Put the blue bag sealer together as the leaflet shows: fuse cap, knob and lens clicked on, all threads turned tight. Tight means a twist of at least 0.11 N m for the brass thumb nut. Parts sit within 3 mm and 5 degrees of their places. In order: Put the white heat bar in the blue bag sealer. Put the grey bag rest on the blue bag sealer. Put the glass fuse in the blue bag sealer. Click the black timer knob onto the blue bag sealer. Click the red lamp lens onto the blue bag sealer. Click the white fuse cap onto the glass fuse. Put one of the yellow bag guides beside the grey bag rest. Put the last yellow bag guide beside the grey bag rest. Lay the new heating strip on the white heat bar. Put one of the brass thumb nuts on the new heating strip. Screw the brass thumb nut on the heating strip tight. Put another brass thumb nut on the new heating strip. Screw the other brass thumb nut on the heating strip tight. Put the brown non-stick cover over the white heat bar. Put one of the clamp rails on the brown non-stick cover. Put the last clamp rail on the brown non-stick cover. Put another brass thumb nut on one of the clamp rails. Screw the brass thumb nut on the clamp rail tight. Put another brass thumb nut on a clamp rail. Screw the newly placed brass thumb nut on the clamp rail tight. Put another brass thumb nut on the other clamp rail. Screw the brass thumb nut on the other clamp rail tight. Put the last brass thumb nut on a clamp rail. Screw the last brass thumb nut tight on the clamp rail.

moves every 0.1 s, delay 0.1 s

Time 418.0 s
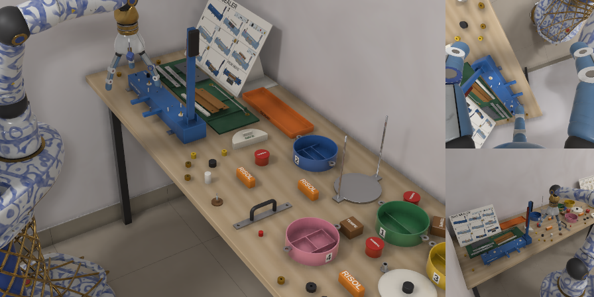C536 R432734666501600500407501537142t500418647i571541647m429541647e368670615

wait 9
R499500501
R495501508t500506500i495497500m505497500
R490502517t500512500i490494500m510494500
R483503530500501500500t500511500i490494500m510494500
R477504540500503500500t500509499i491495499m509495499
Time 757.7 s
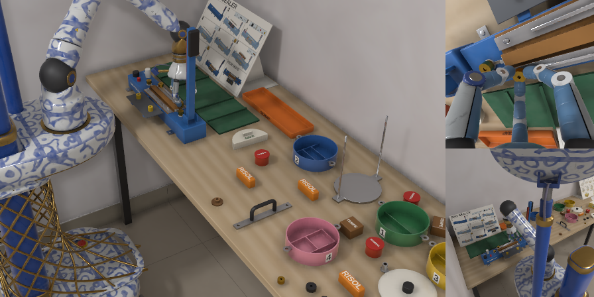C536 R461798736497598480553518583014t500484646i512507645m487508646e399686740

R499500500499551489500
R500500500499551490500
R500500500498550490500i488493493m516490490e489514517
R500499499498551489500
R500499499499551489500
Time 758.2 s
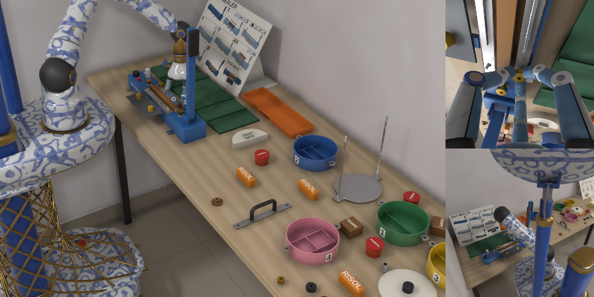C536 R461798736497598480600503500013t500485645i512506644m487510646e393693749

R500500499499551490500i486495494m515488490e490518516
R499500500499549490500
R499500500499539492500
R499500499499528495500t500509496i485496492m514487489
R500500500499523496500
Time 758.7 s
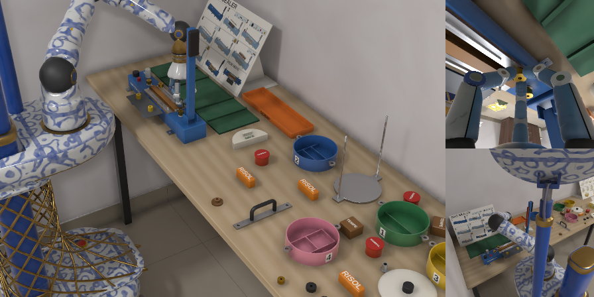C536 R461798736497598481564487424013t500486645i513506645m488510646e390701756

R499500500499522495500
R499500500499522495500t500506497i486497493m512488491e495510508
R499500499499522496500t500505498i488498494m510489493
R499500500499522496500t500506497i486497493m512489492
R499500499499522496500t500508497i484496492m514488491
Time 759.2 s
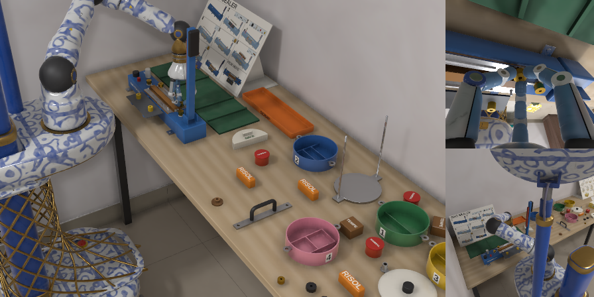C536 R461798736497598481525482405014t500486645i513507645m487509646e388706759

R499500500499522495500i483495491m514488490
R499500500499522495500e496511506
R499500499500522496500m514487490
R499500499500522496500
R499500500499522496500i482496490
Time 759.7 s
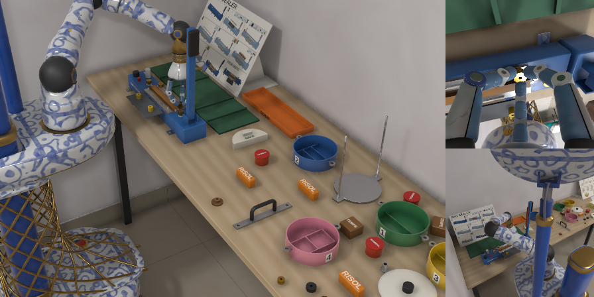C536 R461798736498598481481481404013t500486645i513507645m487509646e387710761

R498500500499522496500
R498500500499522496500e496511505
R499500500499522496500
R499501500499522496500
R498501500499522496500
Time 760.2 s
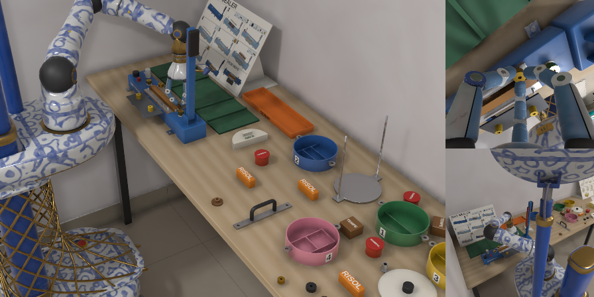C536 R461798736498598481440483421013t500485645i511508645m487508646e386715764

R498501501499522496500i485496492m515489490
R499502501500521496500t499510495i488496495
R499502501500513498500
Rt499511495i490496496m515490491
hold
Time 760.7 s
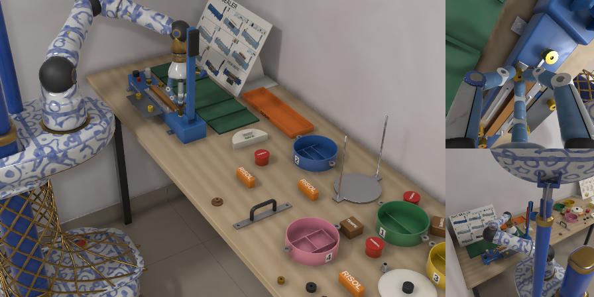C536 R461798736498598480417487446012t500485646i509508643m487507646e385717765

hold
R499501501t500505498i495498498m508495496e499503501
R499499501501497501500t500500499i499500500m499500500
R499499500502487503500t500499500i501501500
R500500499503477505500t500499500m498501500
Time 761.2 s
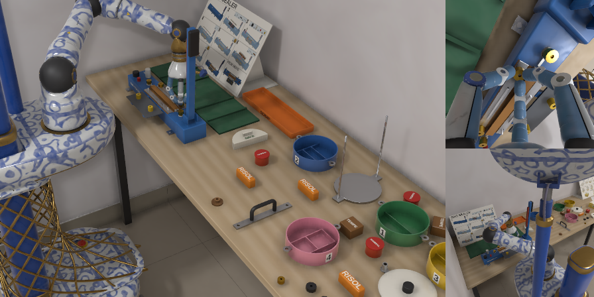C536 R461798736498598481422486439014t500483646i509508644m486508646e385717764

R500500499505465508500t500499500i501501500
R501501499506456509500e511480490
R501501499507453509500i502500500
R500501499507452508500
R501502499508451507500i504498501e512480486
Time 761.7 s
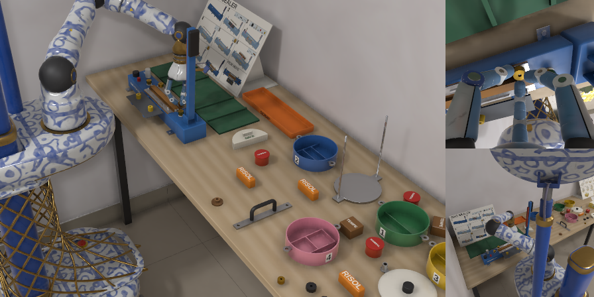C536 R461798736494599489493489401016t500482646i508511642m485509646e391705758

R501502500508451506500i504497501
R500501501507452505500
R500501500506451504500i505496502
R500501500505451504500i502496501e508486487
R500500500504451503500
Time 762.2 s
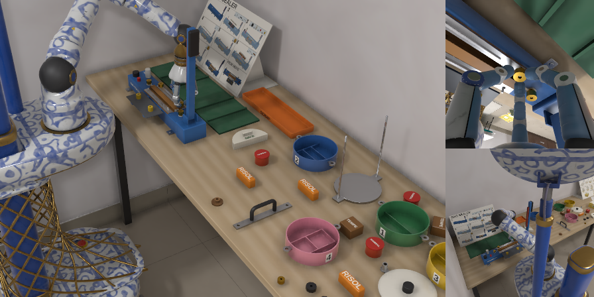C536 R461798736491599495577503436019t500482646i514509645m485509646e396695750

R500499500504451503500i499497499
R500499500504455502500i498498499e505489488
R500499500502473501500i497498499
R499499500500491501500i497499498
Ri496499498
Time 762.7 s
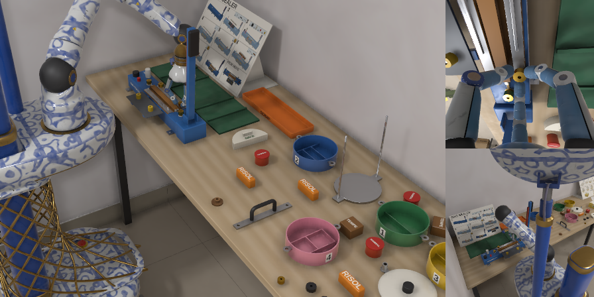C536 R461798736492599494600508494018t500482646i514508645m485509646e398691745

Ri496499498
Rt500502501i503501502m501499501
R500500499t500504500i504501502
R501500499500503500500t500504500i504501502m499500500
R500500500499512499500
R500500500498522498500t500505498i495497498m507496497
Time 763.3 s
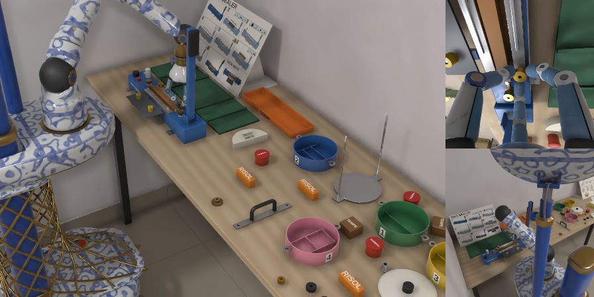C536 R461798736491599494599508486019t500484647i517510646m485509646e398691746

R500500500498528498500t500510495i488493494m514492493
R501500500498532498500t500513493i483491491m518490490
R501500500497534498500i486492492m515491491e495511511
R501499501497533498500
R501500501498529498500
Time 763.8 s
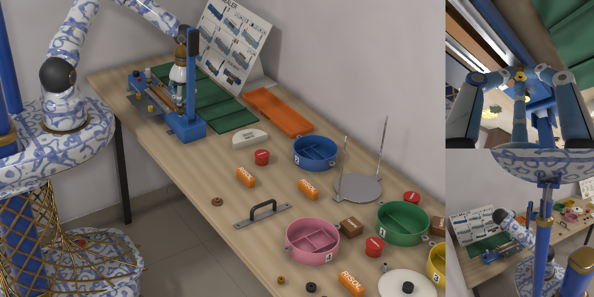C536 R461798736491599494573502432013t500486646i514507645m488507645e396696750

R501500500498526498500
R501499500498524498500e496509508
R501499500498524498500
R501500500498524498500
R501500500498524498500
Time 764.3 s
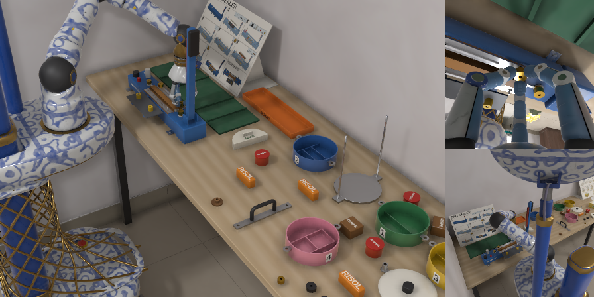C536 R460798736492600494534497406013t500486646i514507645m488507645e394700754

R501499500498524499500
R501499500498524499500m513490491
R501500499498523498500e497510507
R501500499498524498500
R501499499498524498500
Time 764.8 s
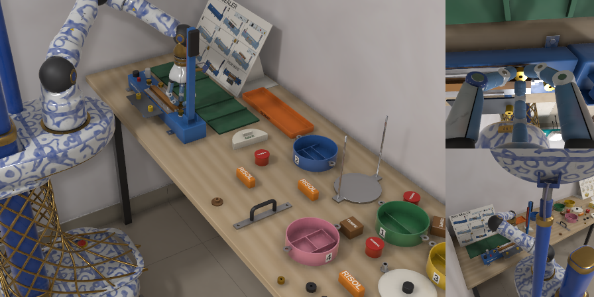C536 R460798736492600494488493401013t500486646i515507645m489508645e393704757

R501499499498524499500i484495492m512489492
R501500499497524499500
R501500499497524498500e498511506
R501499498498524498500
R501499498498523499500
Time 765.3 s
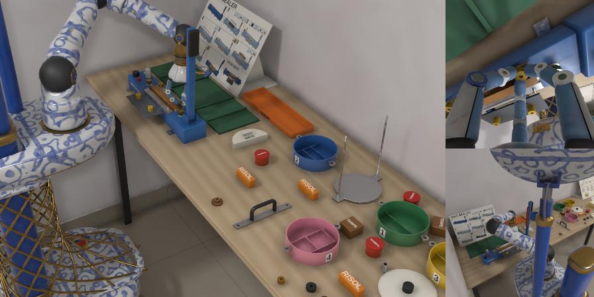C536 R460798736492600494445491417013t500486646i516507646m489507645e392709760

R501500498498518499500
R501500498499512499500
R501499498499509499500i482496491m510489493
R501499498499508500500
R500500498499508500500e500506502
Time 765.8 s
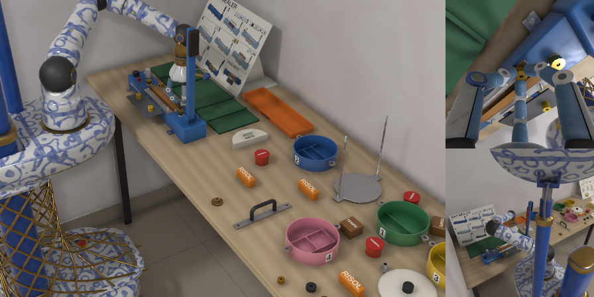C536 R461798736492599494427490432013t500486646i516506646m489507645e392710760

R500500499500497500500
Rt501511495i481497491m510487493
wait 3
R500499499500500500500t500506498i490498496m505494497
Rt500500499i499500500m500501500
Rt500499500i501500500m499501500
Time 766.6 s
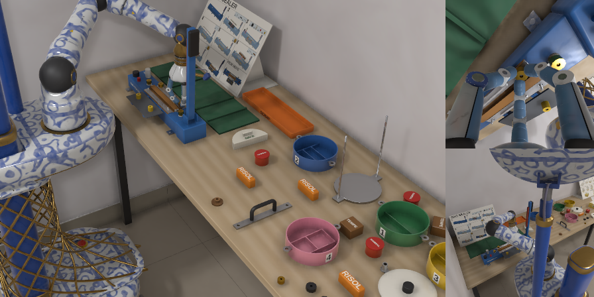C536 R461798736492600494429490430014t500486646i517507646m488506646e391711760

R500498499t500498500i501501500m499501500
R500491500t500498500i501502500m498501500
R499481500t500498499i502502499
R496467501500498500500t500495500i503503500m495503500
R490458503500493500500t500495500i502503500m495503500
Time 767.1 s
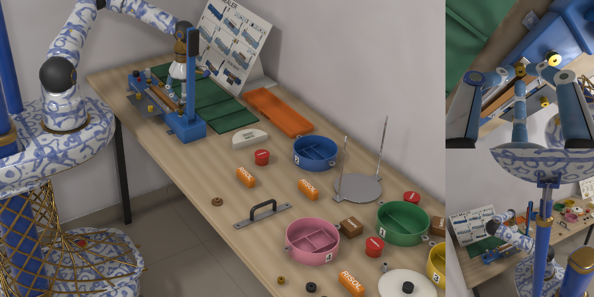C536 R460792736492600494430490430020t500483646i519508646m486508646e389706759

R474466507500484500500t500496501m495502501
R459481509500475500500
R454492499500470500500m498501501e452478490
R458498484500468501500t500499500e460478485
R474500467500468501500e480475480
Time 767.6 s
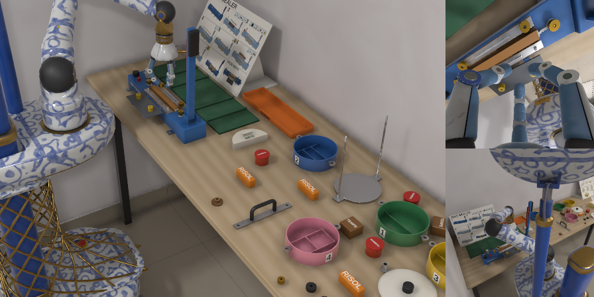C536 R442779737496600493463492407029t500478647i520511646m481511647e366692752

R490501453500468500500
R499501447500468501500
R503500447500468501500
R505500447500468500500
R505501447500469500500
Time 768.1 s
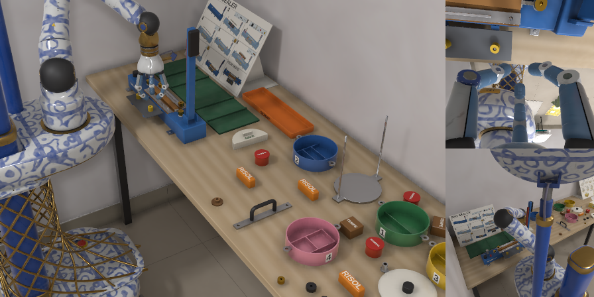C536 R439779711500600494524494403030t500477647i520511646m480511647e373675735

R505501450499474500500
R505500456499480499500
R503499468499488500500
R502500479499496500500
R502500490
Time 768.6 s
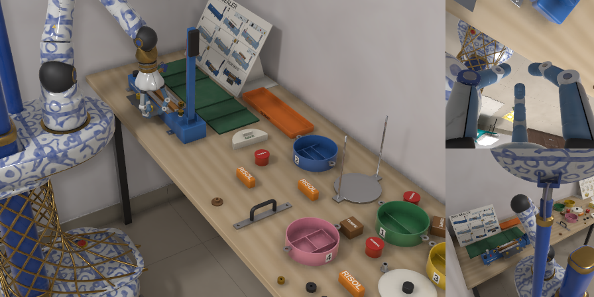C536 R442779688502600495557494418030t500477647i520511646m480511647e383667719

hold
R500500500
hold
hold
B500495500
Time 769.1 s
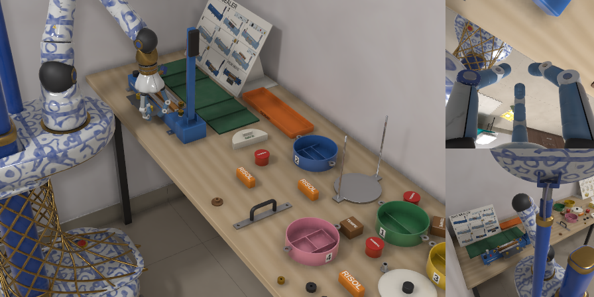C536 R442779687503600494557494418030t500477647i520511646m480511647e383667719

B500487500
B500478500
B500470500
B500463500
B500457500
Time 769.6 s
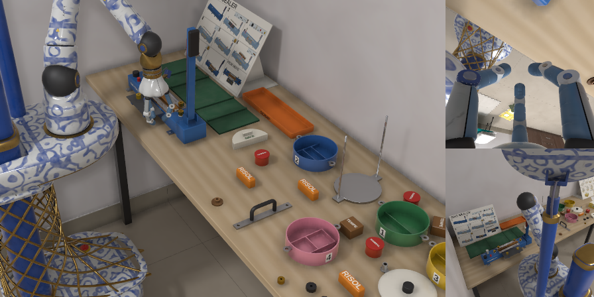C536 R448779677503600494557493418030t500477647i520511646m480511647e390667708

B500452500
B500448500
B500446500
B500446500
B500448500
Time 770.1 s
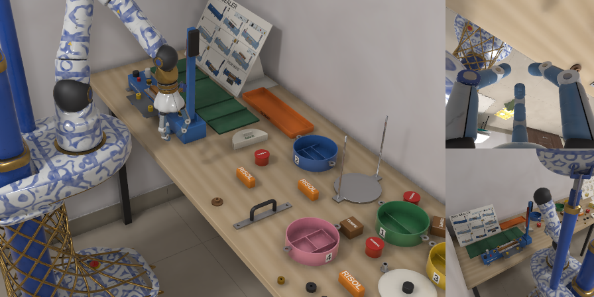C536 R462779653503600494557494418030t500477647i520511646m480511647e405667683

B500451499
B500455499
B500461500
B500468500
B500476500
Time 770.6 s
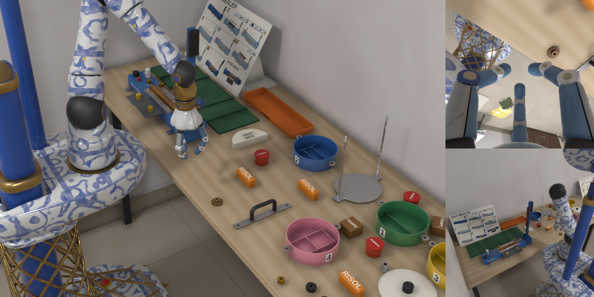C536 R475779631503600494557494418030t500477647i520511646m480511647e417667663

B500485500
B500493500
hold
hold
hold
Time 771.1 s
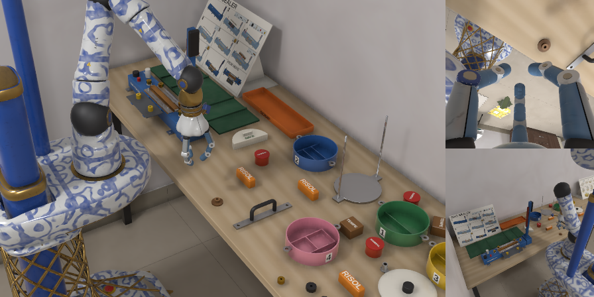C536 R478779627503600494557494418030t500477647i520511646m480511647e419667660

R504500493500499500500
R510500484500497500500
R517500473500491500500
R522499464500483500500
R525499459501473500500e531500472
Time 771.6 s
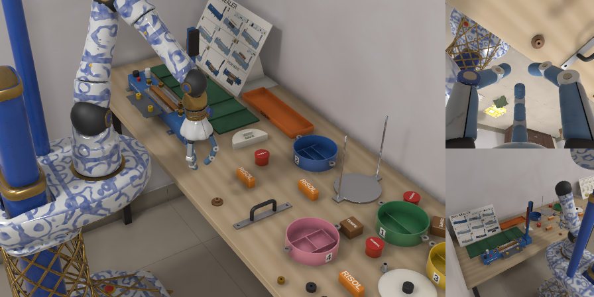C536 R484779618503600495565494425030t500477647i520511646m480511647e428666652

R526499458501466500500e532503473
R525499458500464500500
R525499458500463500500
R525500459500463500500
R525500459500463500500
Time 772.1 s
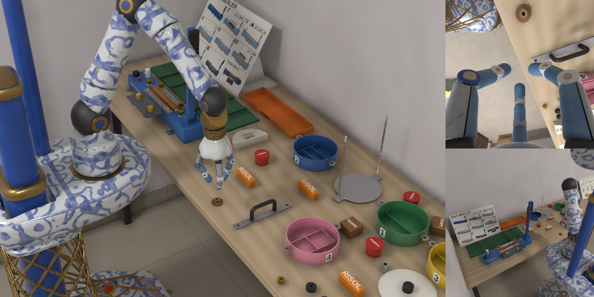C536 R498779595504600499598496481030t500477647i520511646m480511647e446670637

R525499458500463500500
R525499458500463500500
R525500459499463500500e524517473
R525500459499462500500e523519472
R525500459499462500500e520520469
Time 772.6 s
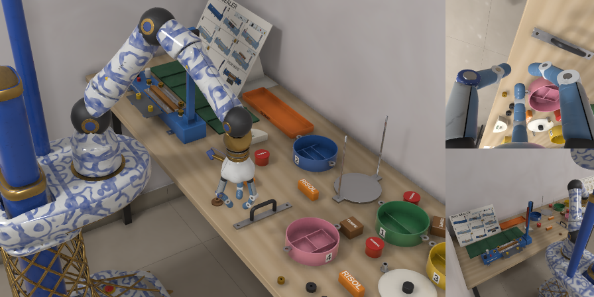C536 R513779573502600501586498551030t500477647i520511646m480511647e461679620

R524500458499463500500e518522467
R525500459499463500500e517525466
R525501459499463499500e515528465
R525507460499463499500
R523516463499463500500
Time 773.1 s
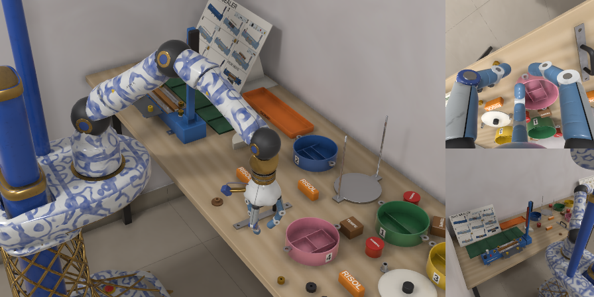C536 R526780550500600502531498595030t500477647i520511646m480511647e471695600

R519528470499467500500
R514538479499473499500
R508541489499482499500
R503539495498491499500
R501529499
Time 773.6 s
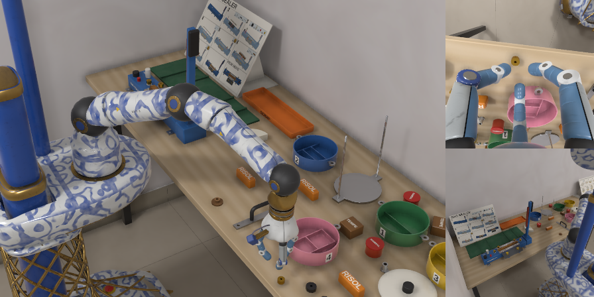C536 R534798537499600501482499598030t500477647i520511646m480511647e476713588

R500517501
R500508501
hold
hold
hold
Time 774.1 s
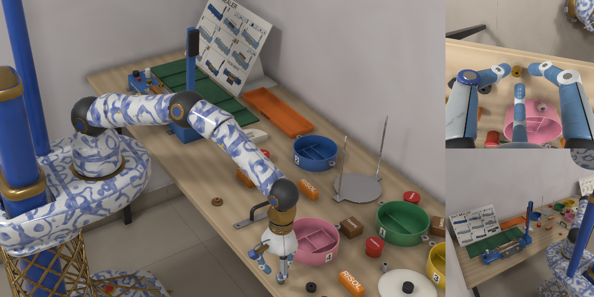C536 R534804537500600500481500598030t500477647i520511646m480511647e477715588

hold
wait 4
R503503501t500501500i499500500m502499499
R506508502t500504498i495498498m506496497
R507512502t500501500i499500500m501499500
R506514502t500502499i498499499m502499499
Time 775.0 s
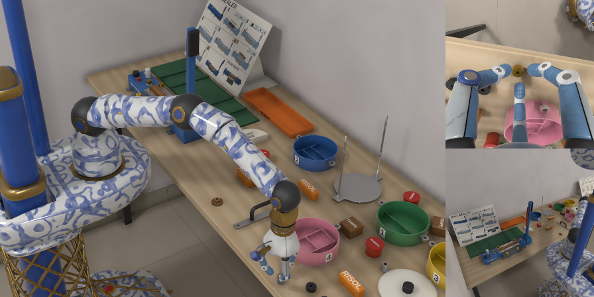C536 R536808538500600500481500598024t500479646i518510645m484509645e478718588

R504511501t500505499i495497498m505497498
R501508501t500500501i501501501m498501501
R500504500t500501500i499500500m501499500
Rt500497501i503502502m496503502
hold
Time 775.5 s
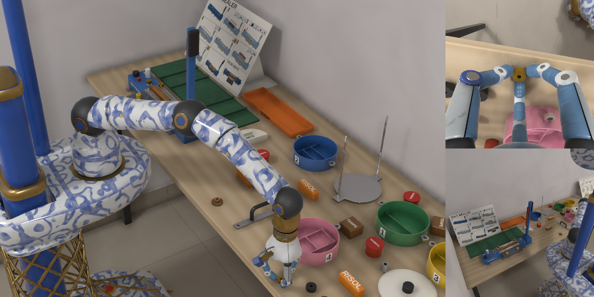C536 R537812538500600500481500598022t500481646i517510645m484509646e478721588

hold
Rt500504500i497498500m503498500
Ri496498500
Rt500504500i496498500m504497500
Rt500504500i496498500m504498500
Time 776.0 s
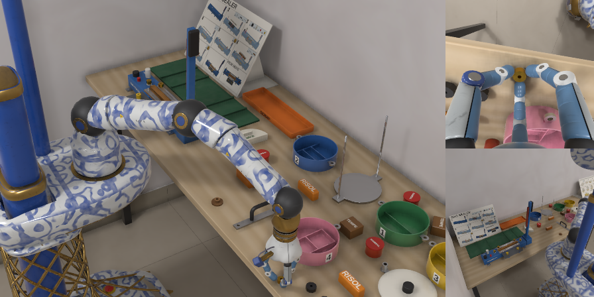C536 R537812538500600500481500598018t500483646i515509646m485509646e478721588

Rt500504500i496497500m504498500
Rt500501500i499499500m501500500
Rt500503498i495497497m505497497
Rt500506496i491495494m509495494
Rt500508496i489493494m511493494
hold
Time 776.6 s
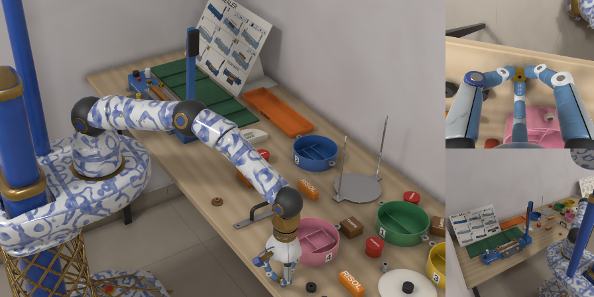C536 R537812538500600500481500598014t500484646i513508646m487507646e478721588

R500495500i490494495m509495495
R500486500
R500473500
R500460501
R498452503501499500500e494476508
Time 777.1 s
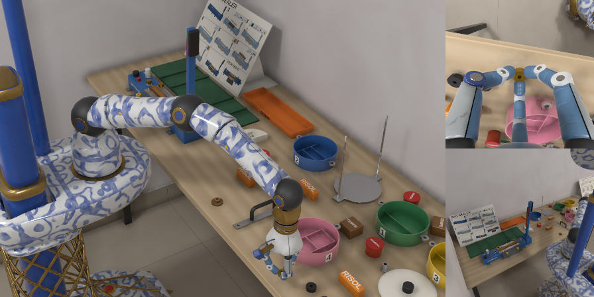C536 R537800538500600499481501598014t500484646i513508646m487507646e477715589

R494450507501498500500
R487456517500498500500
R478468528500497501500
R472480536500496501500
R469490540501496501500
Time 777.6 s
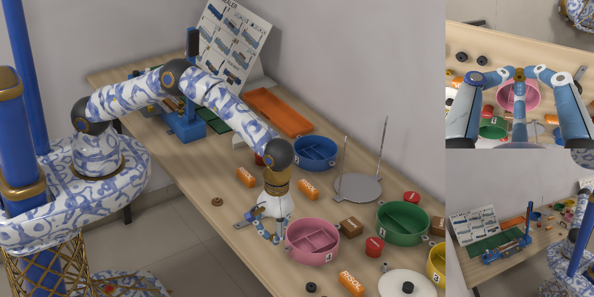C536 R528780550501600499476501597014t500484646i513508646m487507646e469692600

R468497542501495501500
R468500542500494501500
R468500542500494501500
R468500543501494501500
R468500543501494501500e473479522
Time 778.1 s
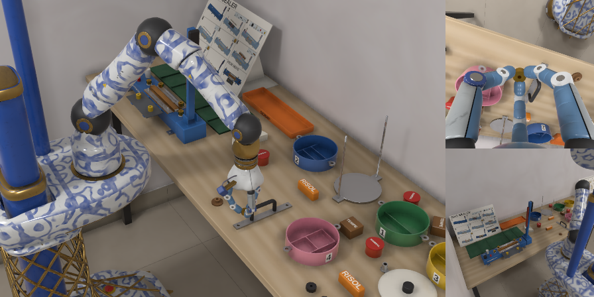C536 R510779573501600500466501594014t500484646i513508646m487507646e453674614

R470500544501494501500
R472500545500495501500
R473501545500495501500
R475501546501494501500
R477500548501494502500t500508496i491493495m508494496
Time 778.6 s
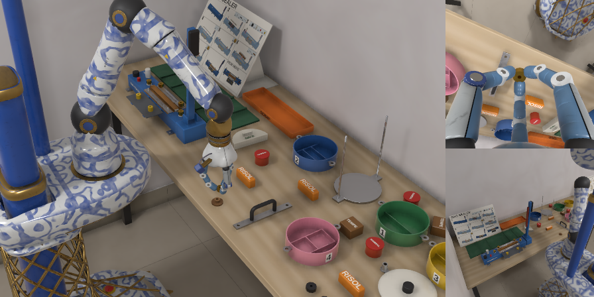C536 R495779597501600500456501590014t500484646i513508646m487507646e437664623

R479500548500494501500
R479500548501494501500
R479500548501494501500
R480500548501494501500
R480500548501494501500
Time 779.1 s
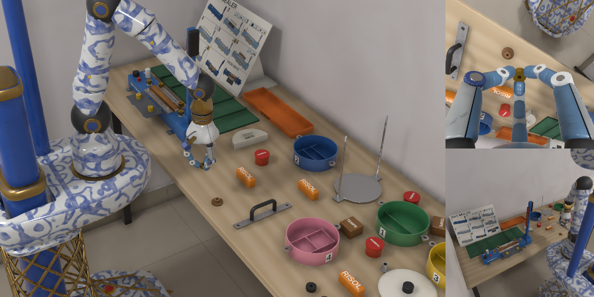C536 R483779624500600499446501584014t500484646i513507646m487506646e423660627

R480500548501495500500
R480500548500495500500
R480500548500494501500m509497495
R480500548501494501500
R479499548501494501500
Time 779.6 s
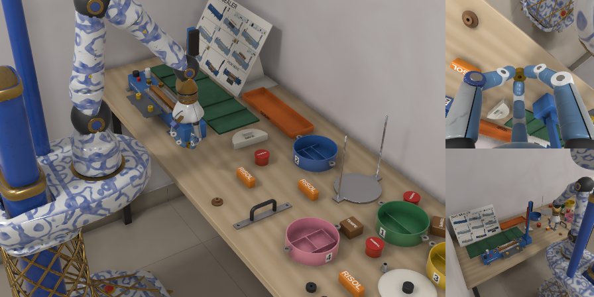C536 R471779651500600499437501578014t500485646i514507646m487506646e416660630

R480499549501494501500
R480500549501494500500
R480500549501495500500
R480500549502495501500
R481500549502494501500i489494494m508497497
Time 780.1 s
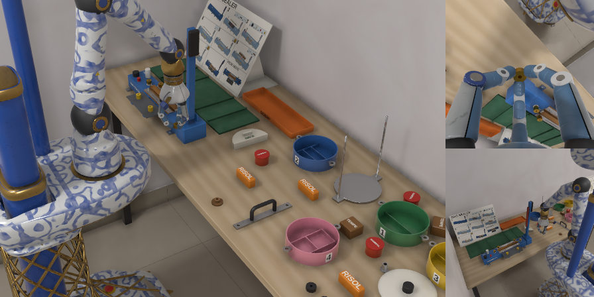C536 R459779678500600499429501571014t500485646i514507646m488506645e417660636

R480500549501494500500
R480500549501494500500
R480500550501494501500
R480500550501494501500
R481500550501495501500
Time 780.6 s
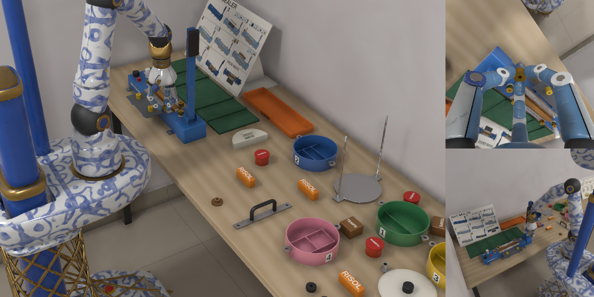C536 R447779704500600499422501562014t500485646i514508646m487507646e422663648

R482500550501495500500
R483500550501494500500e503513531
R484500551501494500500
R485500551501494500500
R486500551501495500500
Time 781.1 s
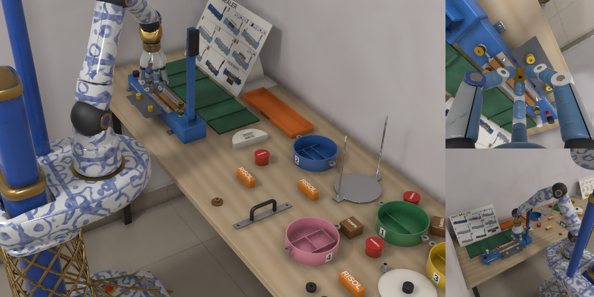C536 R438779732500600499415501553014t500485646i514508646m487507646e425671666

R486501551501496500500t500507497i489493494m510497496
R486504550501497500500
R487508550501498500500
R489516543501498500500
R492528530
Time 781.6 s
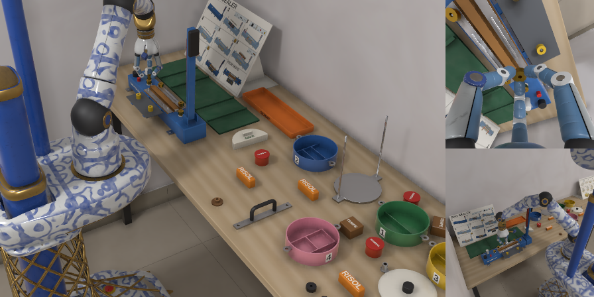C536 R430783759500600498412501548014t500485646i514508646m488507646e425687686

R496530517
R499522507
R500513501
hold
R501501500501500500500
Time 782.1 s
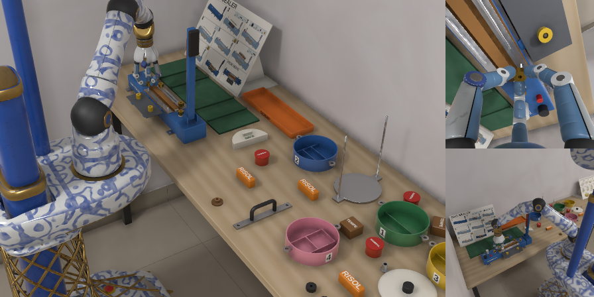C536 R428793763500600499412501548014t500485646i514508646m488507646e425693691

hold
hold
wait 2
R499502499502500503500
R498504499503500505500
R500503499503500504500
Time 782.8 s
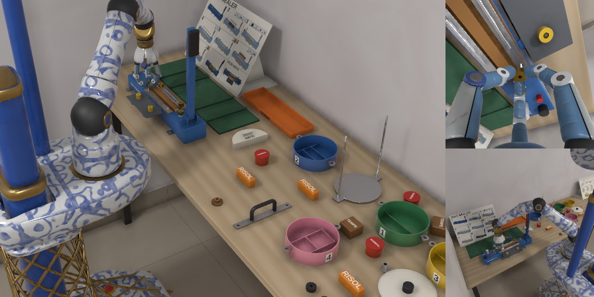C536 R428794763497600501412497548014t500485646i514507646m488507646e427693690

R500503500
R500504500500500500500
R500505500
R500505500
R500504500
